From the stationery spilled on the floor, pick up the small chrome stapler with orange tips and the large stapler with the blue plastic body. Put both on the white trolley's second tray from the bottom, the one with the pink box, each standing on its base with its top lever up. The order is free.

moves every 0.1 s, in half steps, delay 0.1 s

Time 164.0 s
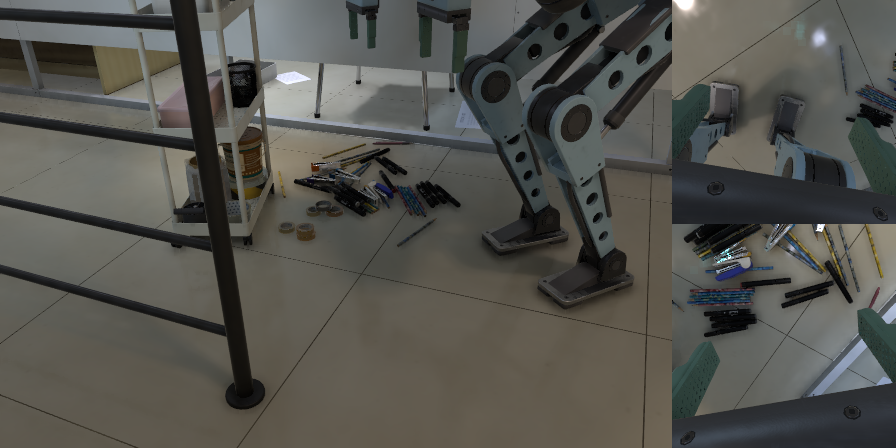C530 R517604672500600500464500593110e589523659 L548581531500600500464500593110e573530458

hold
R495506503502504502500 L501498494
R490514510505510507500 L500494486
R478528518510518512500 L501490470
R468544531515528519500 L504484456
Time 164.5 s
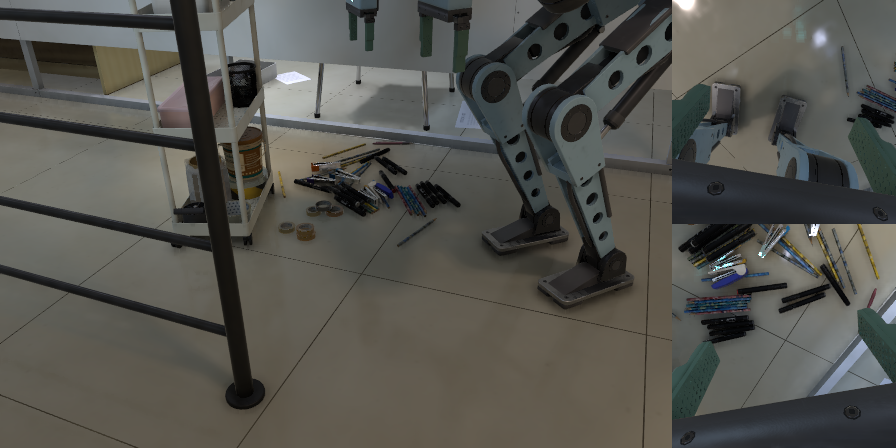C530 R515606673496600503469496595110e589524658 L549580529500600500464500593110e574530457

R458558541520538526500 L505478440
R451568548523544532500 L505474426
R451568548520544536500 L507472416e524470425
R456560543518540534500 L507472416e526466423
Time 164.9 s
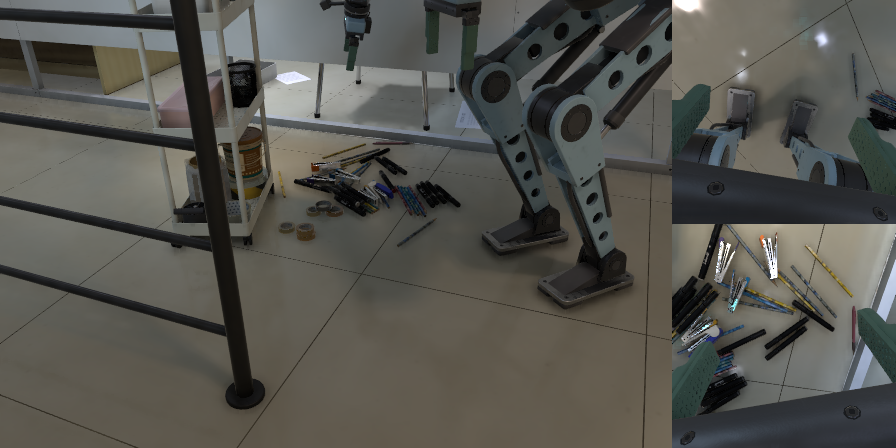C530 R506619682479596520501479598110e584533649 L550575514499600500464499593110e578527445

R466544532514530527500 L507474426e528468434
R478530520509520518500 L507478436
R488516512504510511500 L503482452
L502488468
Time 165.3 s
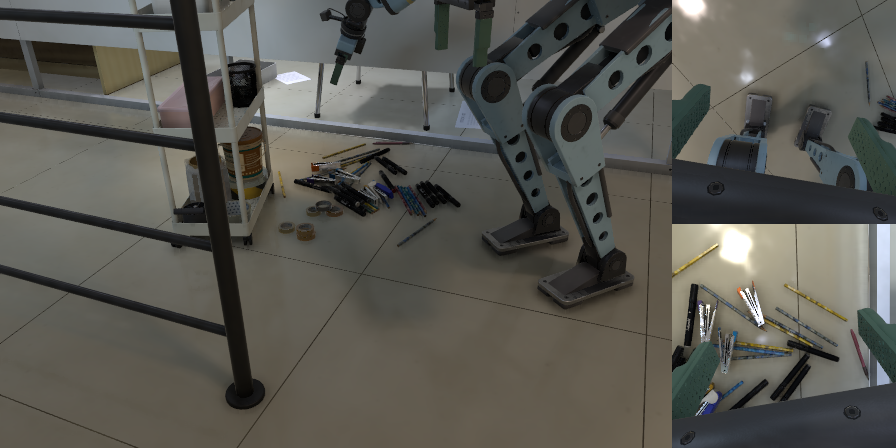C530 R499628689468589533524474593110e576539640 L551569499499600500464499593110e584520430

L501494484
hold
hold
hold
R502504500 L500504500
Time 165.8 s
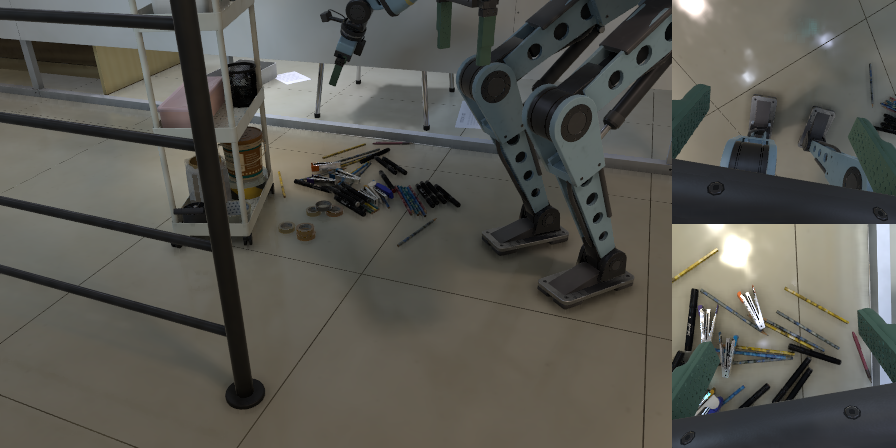C530 R499628689467588533524474593110e575539640 L552568496499600500464499593110e586518427

R502512500e502512500 L500512500500500498500e511528506
R502524500e502522502 L502524500e516554511
R502534500502500498500e503532507 L502536500e514566511
R500542502e499536506 L500542502e512570510
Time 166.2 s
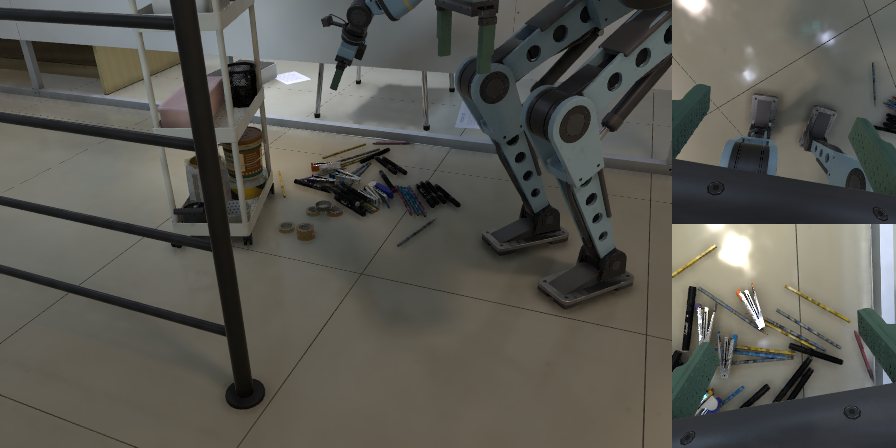C530 R499632689468588534525474593110e575542640 L552572496501600501464500593110e588524428

R502552500e493540503 L500552500e514574513
R500548500e495540503 L500550500e512568510
R500544500e497540504 L500546500500500500500e509564508
R500538502e501540504 L498538500e503560507
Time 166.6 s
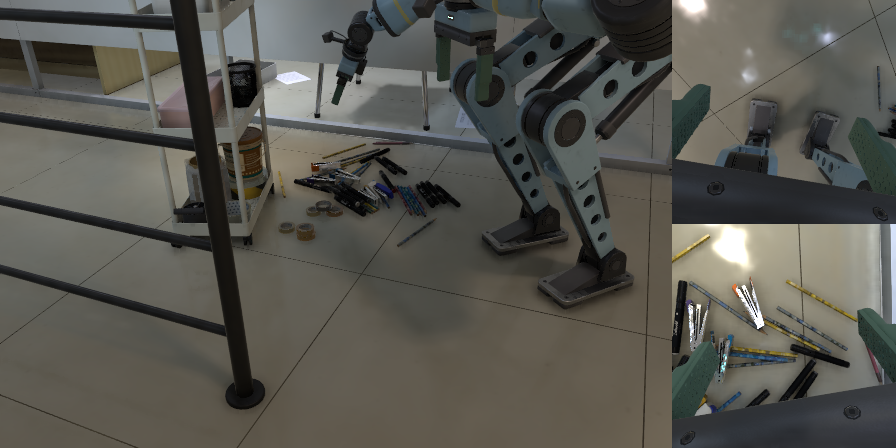C530 R499643689468588534524473593110e574550641 L552583496501600501464500593110e591539430

R500538500e501540504 L500538500e501560506
R500540500e501540504 L500540502e503560507
R498538500e501540504 L500540500e501560506
R498540500e501540504 L498538500e501560506
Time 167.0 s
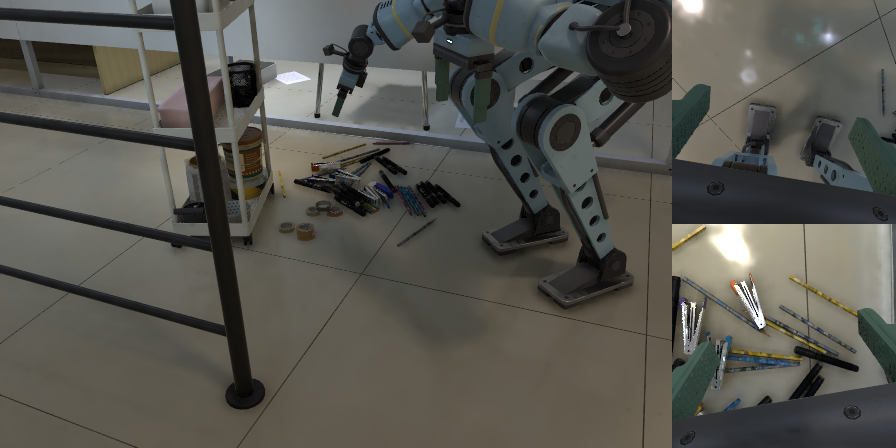C530 R499653689468588534524473593110e574561642 L552593496501600501464500593110e592556432

R500540500e500540502 L500540500e503560509
R500540500e500538502 L500540500e505558509
R500536500e502538502 L498536500e501554506
R498538500e500538502 L500538500e503556509
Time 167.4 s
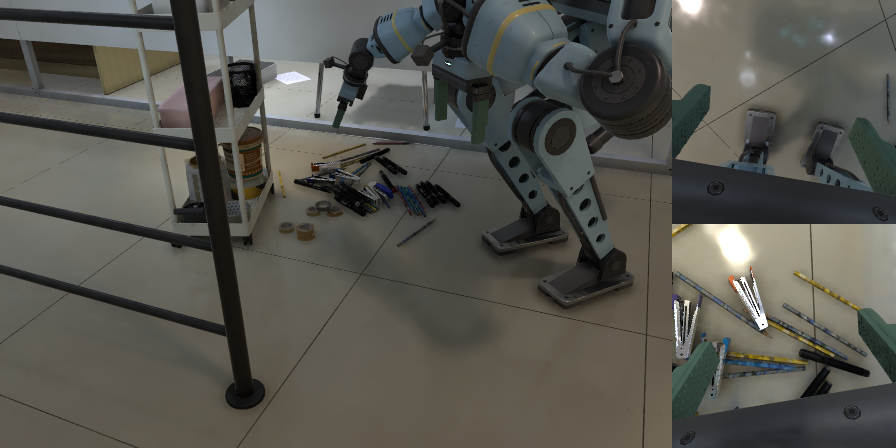C530 R499661689468588534524473593110e574568642 L552601496501600501464500593110e592566433

R498538498e499536504 L500538500e505556509
R498538500e499534504 L500536500e504554511
R498540500e496534501 L498538500e508552512
R498538500e496532501 L498538500e508548510
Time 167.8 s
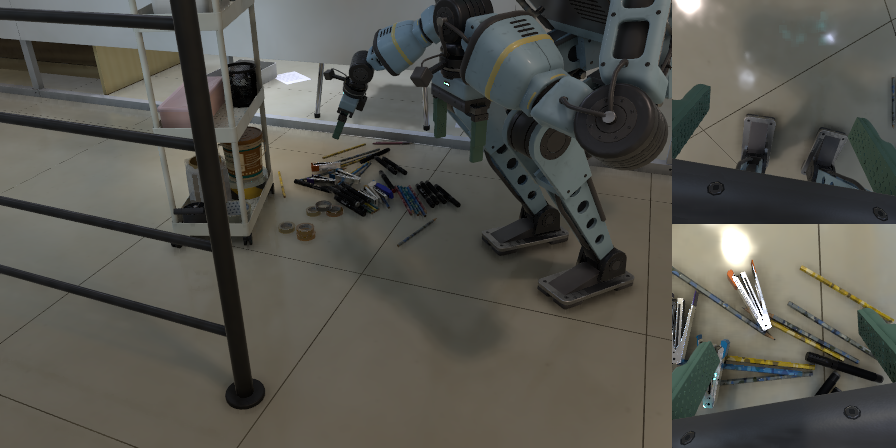C530 R499671689468588534524473593110e574578643 L552610495501600501464500593110e594581436

R498534500500500502500e497528504 L500534500500500502500e505542507
R500528500e501526504 L500528500e503538505
R500520500e501518504 L502520500e501528506
L500510500e501514504
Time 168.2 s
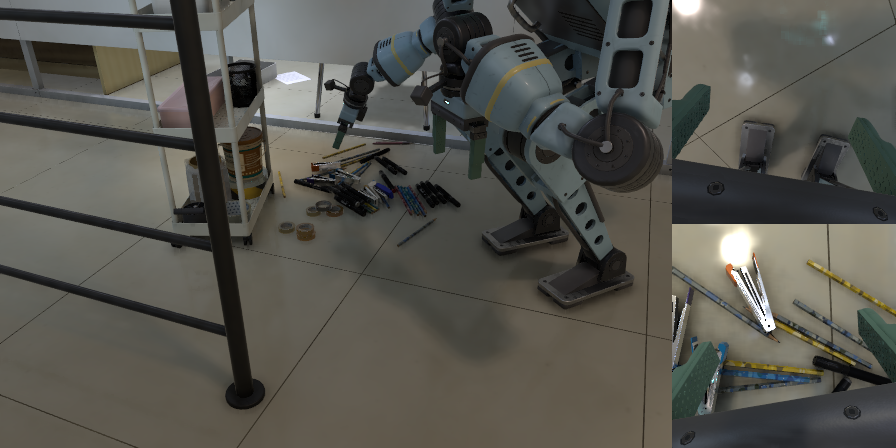C530 R499677689467588534524473593110e574582643 L552616495500600500464500593110e595588437

R500502500
hold
hold
hold
R500512500498502502460
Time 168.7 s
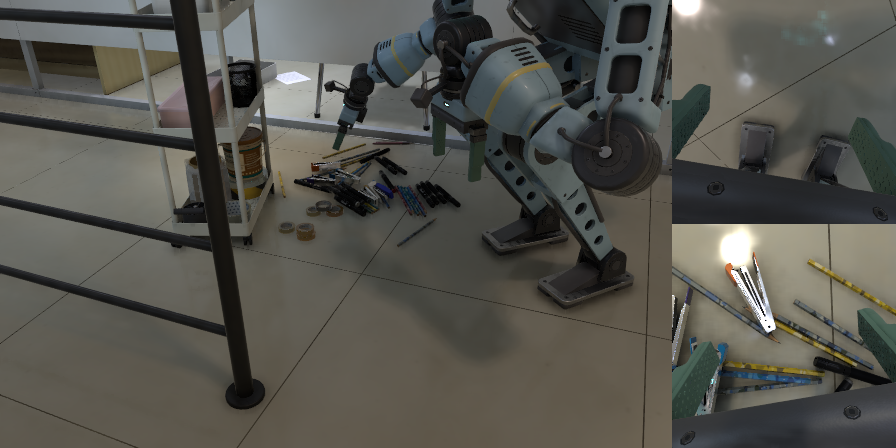C530 R499677689467588534524473593110e574583644 L551617496500600500464499593110e595589437

R500524498497502504460
R498540498495502505460
R499554496494502509460
R499556496494502509461
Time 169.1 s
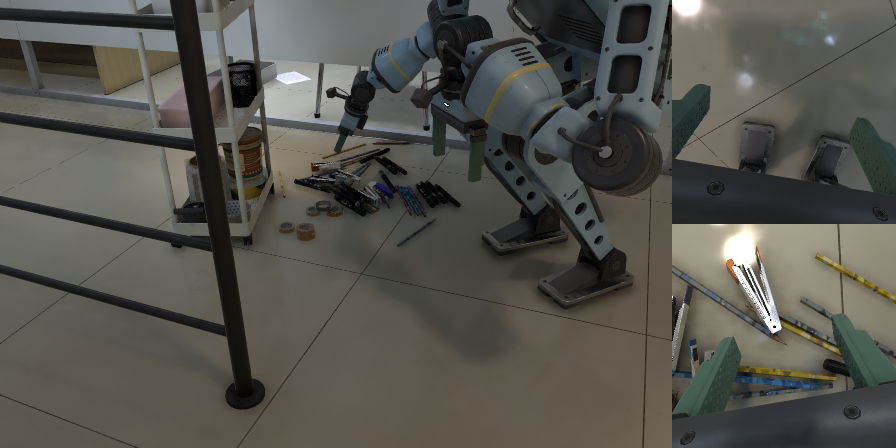C530 R498684689465588532527477594066e570585643 L552617495500600500464500593110e595589437

R499550496
R498534500498500502500
R500520500
R502510502500500500500
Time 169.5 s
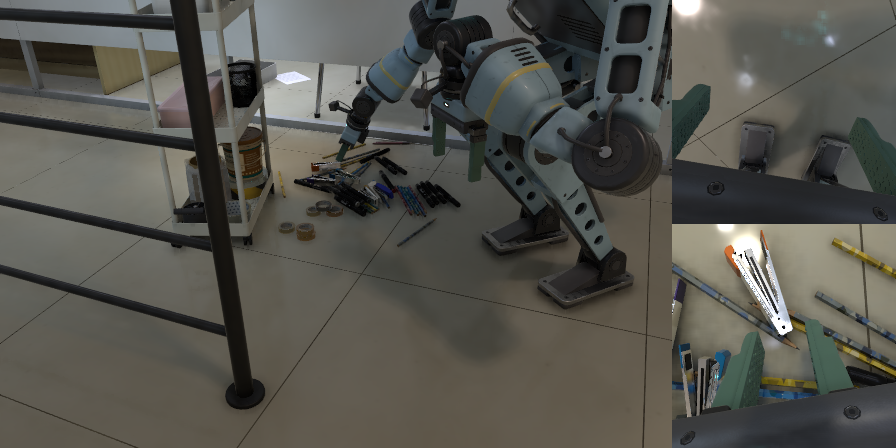C530 R498693688462587530528480594034e559586641 L552617496500600500464500593110e595589437

hold
hold
hold
hold
Re496492509
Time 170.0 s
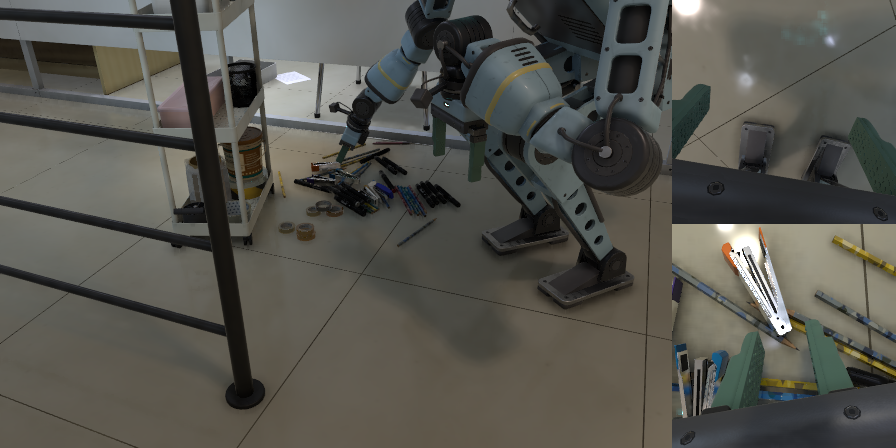C530 R498694688462587530528480594034e557586640 L552617495500600500464500593110e595589437

Re495488515
R500500500e493488515
Re494490513
Re494490511
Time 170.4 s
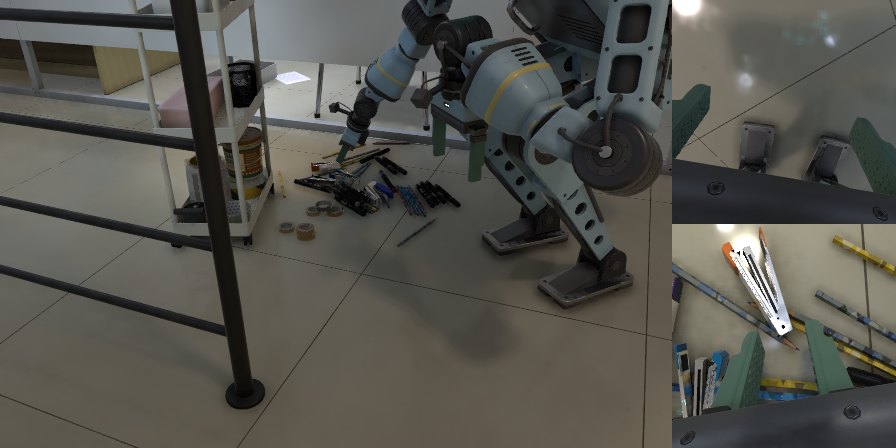C530 R498694688462587530528480594034e556584643 L552617495500600500464500593110e595589437

Re494490511
Re492490511
Re492492509
R500500500500500500540e495492507
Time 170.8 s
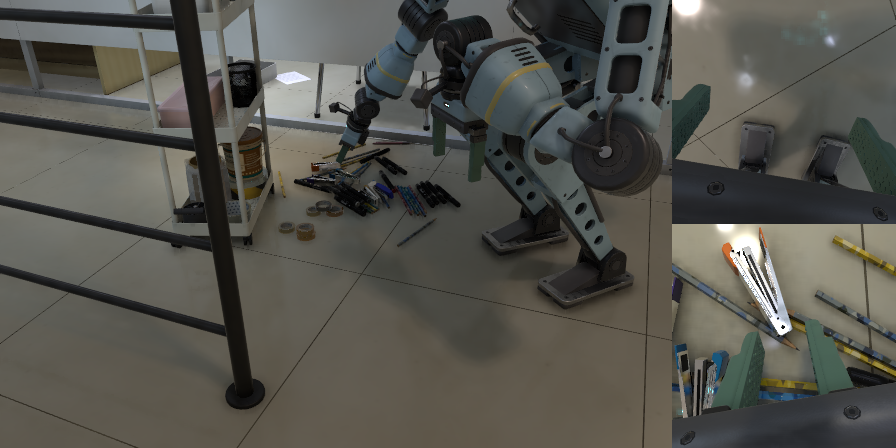C530 R498694688462587530528480594034e555582645 L552617495500600500464500593110e595589437

R498496498499504504540e503496507
R495494495495510507540e512500502
R490492490490520512540
R484488485487530516540
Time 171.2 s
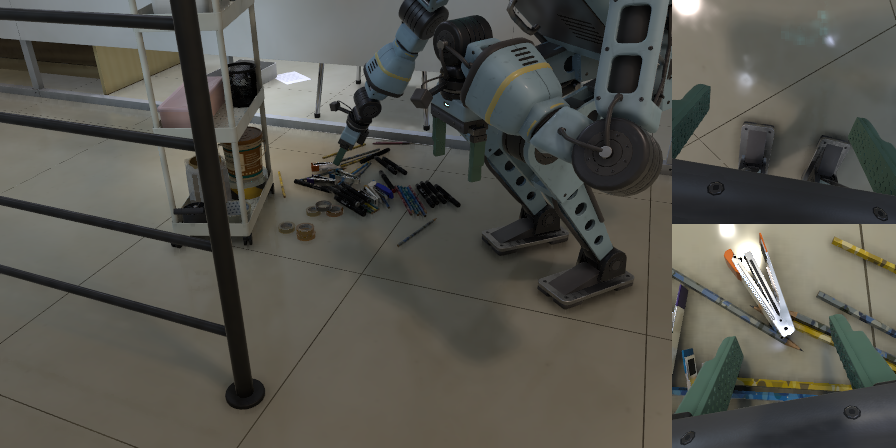C530 R498693687460587530534484593077e555582646 L552617495500600500464500593110e595589437

R482490485484534520500
R482496487482536523500
R480504484481536525500
R480512484482534523500
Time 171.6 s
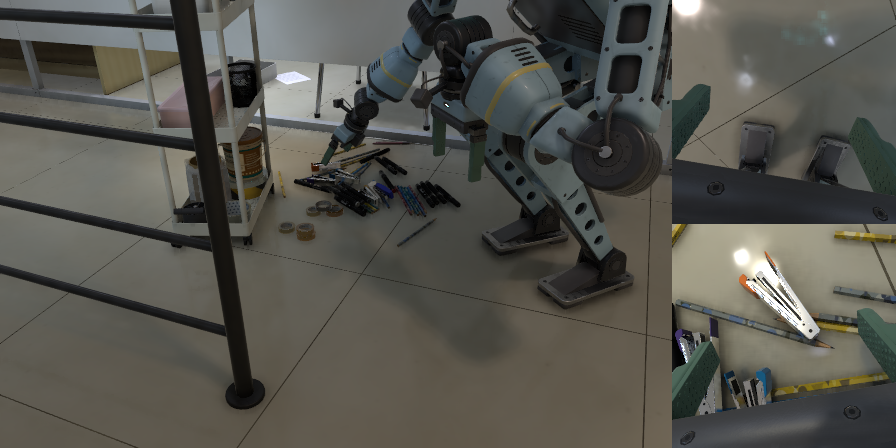C530 R493692684454584530558503581109e560585643 L552617495500600500464500593110e595589437

R482516487485528518500
R485518491490518510500
R490522490493510505500
R490518500
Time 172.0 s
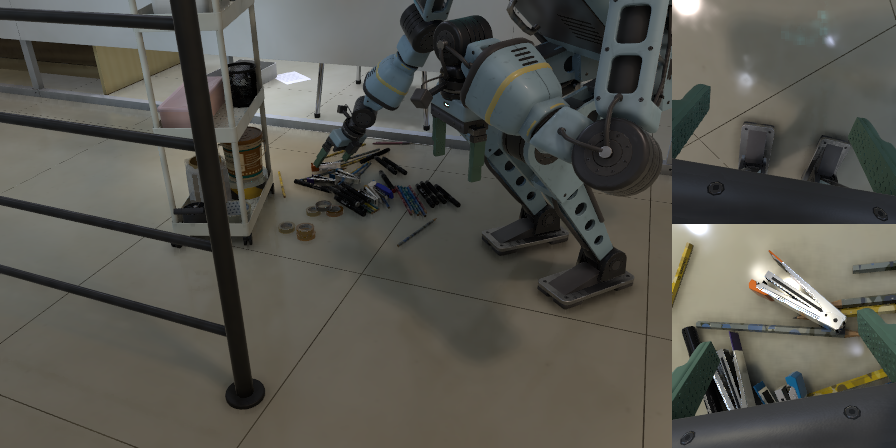C530 R490695681450582530571518568109e554588638 L552617496500600500464499593110e595589437

R494510509
R496502513502500500500e451498479
R497500508e473502481
R498500502e491502492
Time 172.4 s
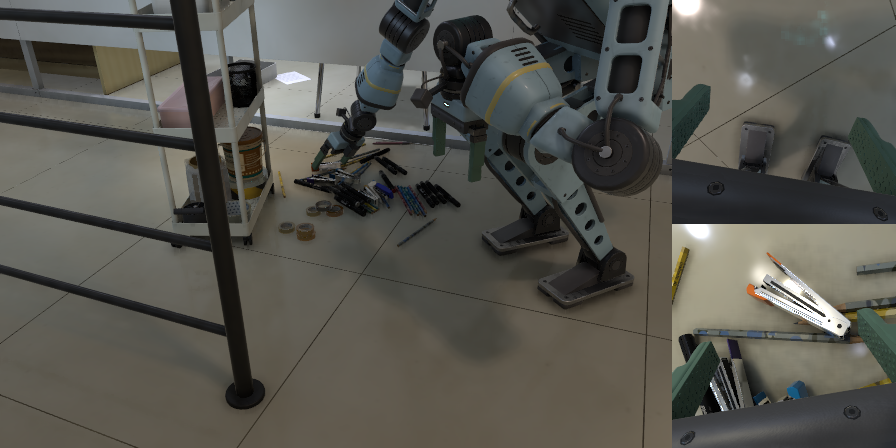C530 R489697683450581530571519568109e541587634 L551617496500600500464500593110e595589437

Re498500498
hold
hold
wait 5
R501502496
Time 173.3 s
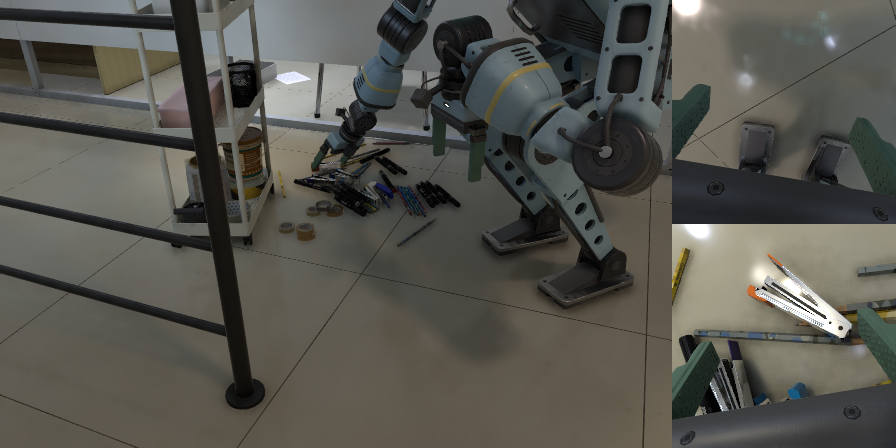C530 R489697682450581530571519568109e541587634 L552617495500600500464500593110e595589437

R499502494
R496504489
R495504485
R495504481
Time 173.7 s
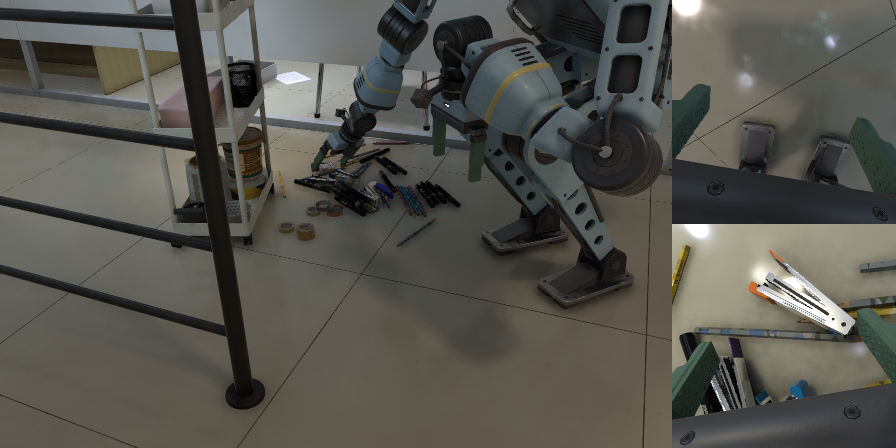C530 R488698681450581530571519568109e541587633 L552617495500600500464500593110e595589437

R497502483
R495502485
R495502485
R493500482
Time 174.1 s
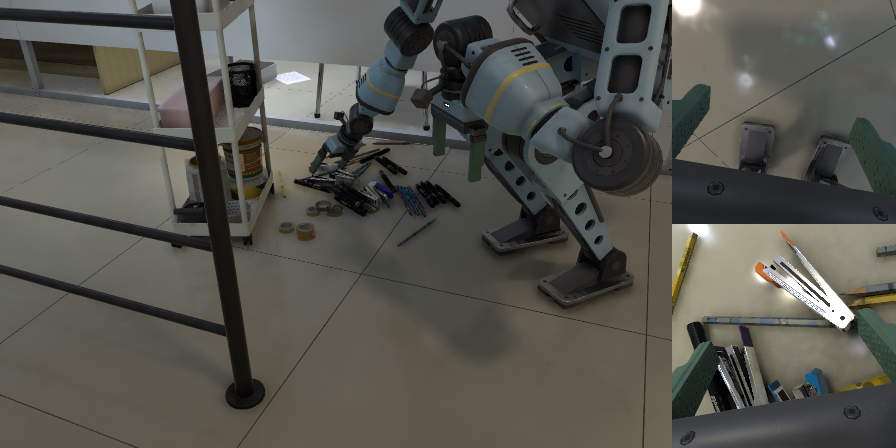C530 R487698677450581530571519568109e545588633 L552617495500600500464500593110e595589437

R494500487
R496500489
R500496490
R508486491e550512491
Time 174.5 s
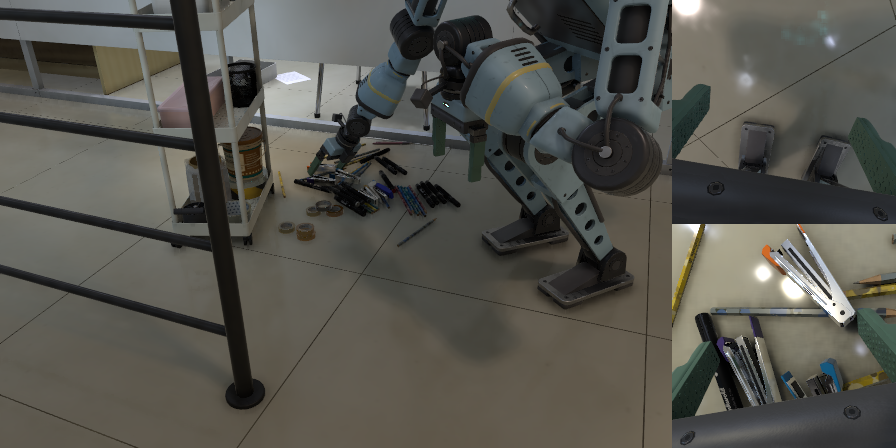C530 R486698674450581530571519568109e550591631 L552617496500600500464500593110e595589437

R511478498e561512489
R512476500e555510489
R508480499e540506493
R504488499
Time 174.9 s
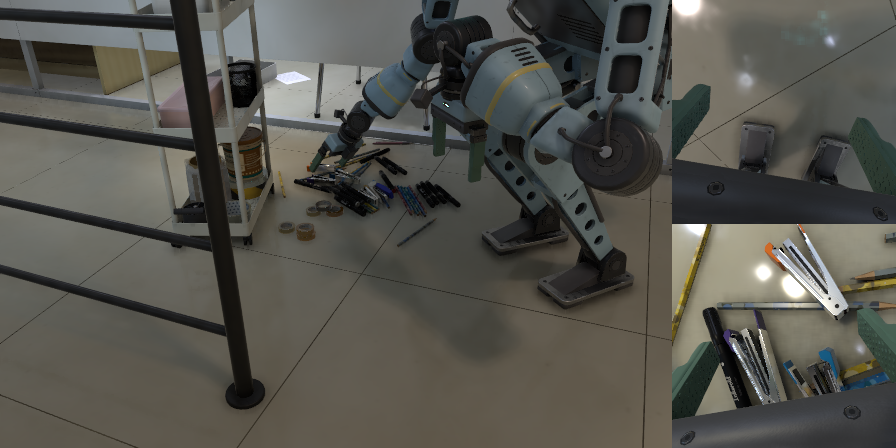C530 R488695673450581530571518568109e559593629 L551617495500600500464500593110e595589437

hold
hold
hold
R503498505503498496460
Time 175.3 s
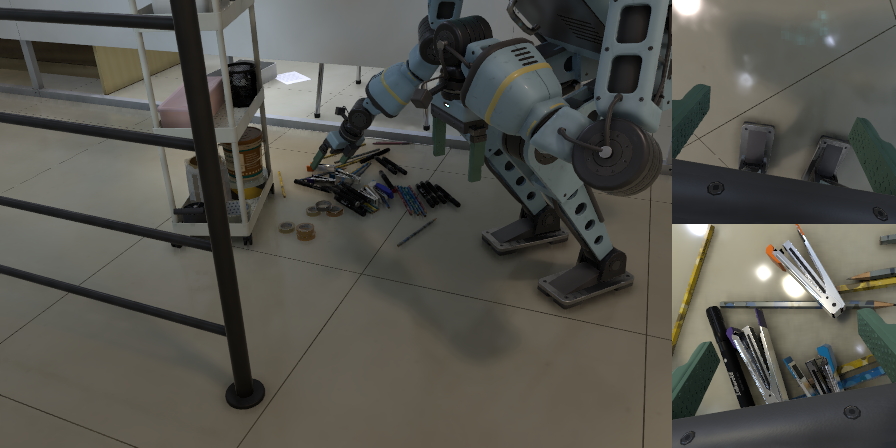C530 R488693673450581530571519568109e562593629 L552617496500600500464500593110e595589437

R506498511507494493460
R511498518511492486460
R512498523514490480460
R512504523516488480460
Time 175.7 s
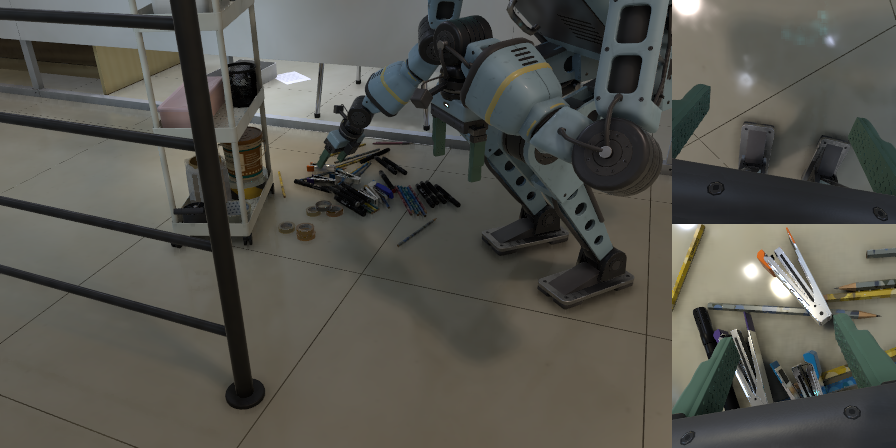C530 R490693676455583533569509572068e562593629 L552617496500600500464500593110e595589437

R512512523516488480469
R509518520511492484500
R505520515508494487500
R500520510
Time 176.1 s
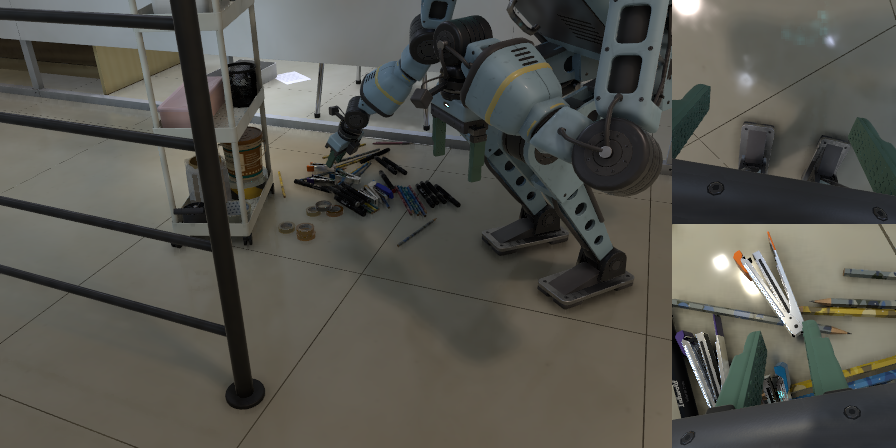C530 R492695681464585538563492577030e557592629 L552617496500600500464500593110e595589437

R497518506
R495516503
R495512505
R496508501e441482500
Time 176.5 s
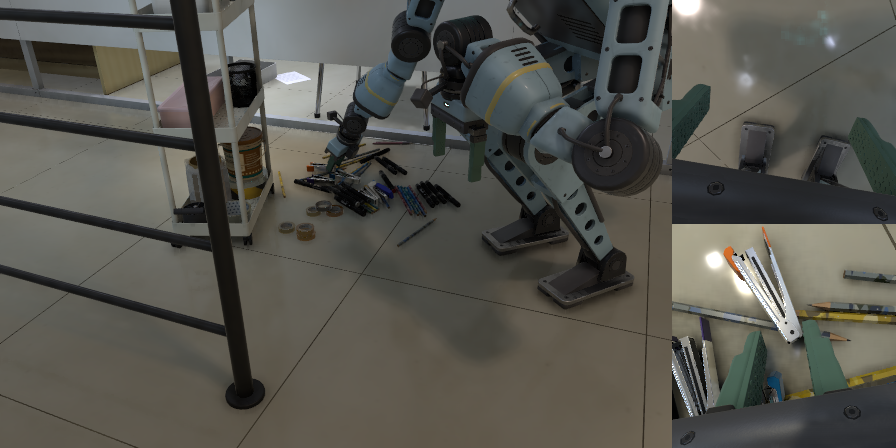C530 R492699682465585539562490577030e546591629 L552617495500600500464499593110e595589437

R498504500e447482499
R498502500
hold
hold
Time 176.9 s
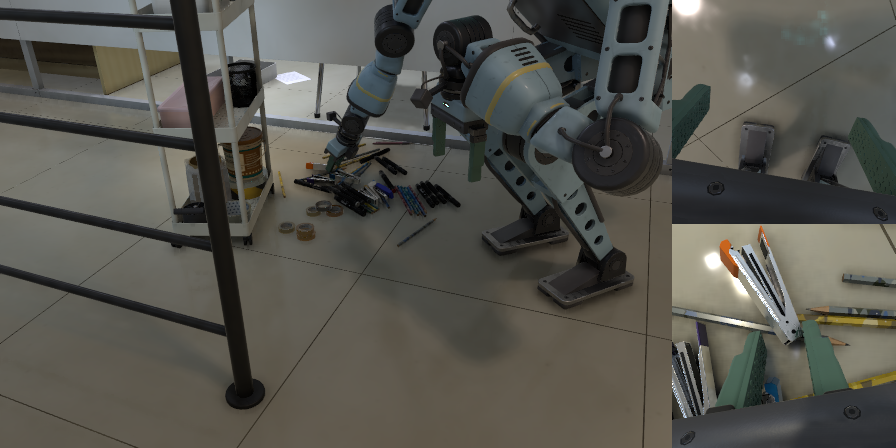C530 R492699683465585540563490577030e536587629 L552617495500600500464499593110e595589437

hold
R500502498500500500500
R500502498500500500508
hold
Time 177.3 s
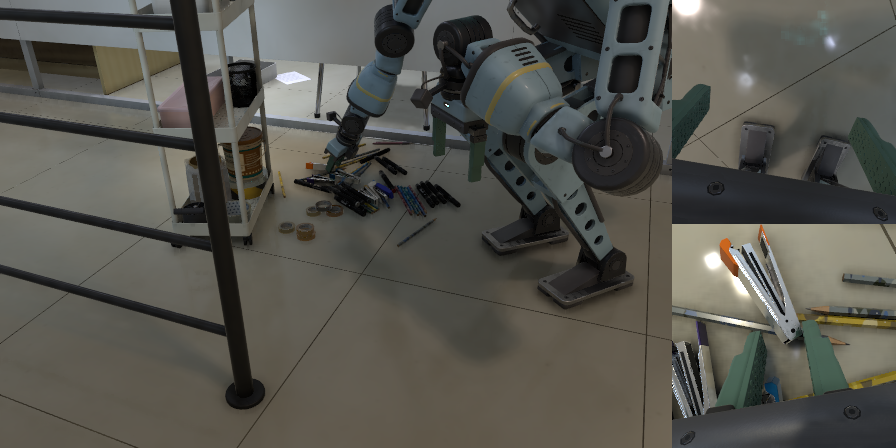C530 R492700683465585540563490577038e535587629 L552617495500600500464500593110e595589437

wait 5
R500500500500500500496
hold
hold
hold
hold
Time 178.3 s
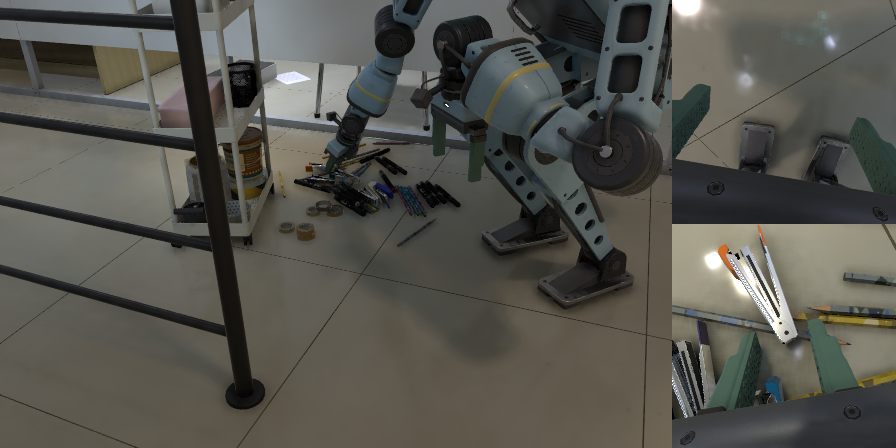C530 R492700683465585540563490577038e536587629 L552617495500600500464500593110e595589437

hold
R500500500500500500496
hold
R500500500500500500496
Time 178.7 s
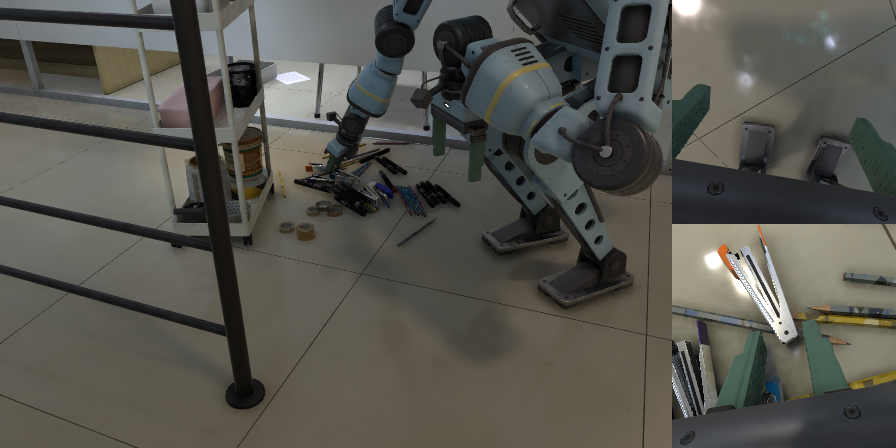C530 R492700683465585540563490577030e536587629 L552617495500600500464500593110e595589437

hold
R500500500500500500496
hold
R500500500500500500496
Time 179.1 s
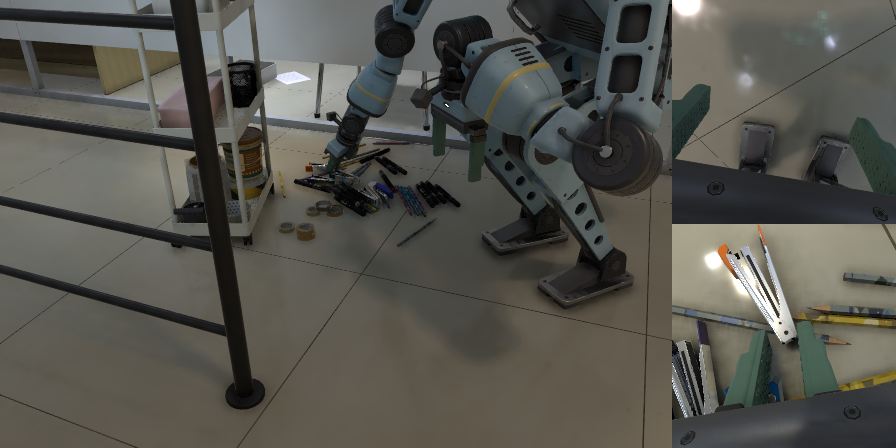C530 R492700683465585540563490577022e536587629 L552617495500600500464500593110e595589437

hold
R500500500500500500496
hold
R500500500500500500496
